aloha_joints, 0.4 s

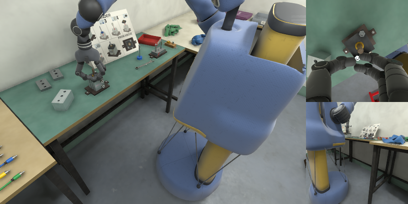R joints 138 -9 -119 101 -42 39 -17, 590 277 891, 1 1 -100, -73 -68 -1, 0, tips 0 -14 159, 15 14 161, -15 3 156. Torso joints 443. Base. Camera -19 752 1420, 33 -64 -69, -87 -49 4
[2.416, -0.165, -2.077, 1.771, -0.740, 0.681, -0.300, 0.00, 0.000, -0.014, 0.159, 0.015, 0.014, 0.161, -0.015, 0.003, 0.156, 0.443, 0.000, 0.000, 0.000]

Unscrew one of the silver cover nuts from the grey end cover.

[2.478, -0.192, -2.146, 1.785, -0.618, 0.711, -0.773, 0.00, 0.000, -0.012, 0.158, 0.015, 0.013, 0.160, -0.015, 0.003, 0.155, 0.443, 0.000, 0.000, 0.000]
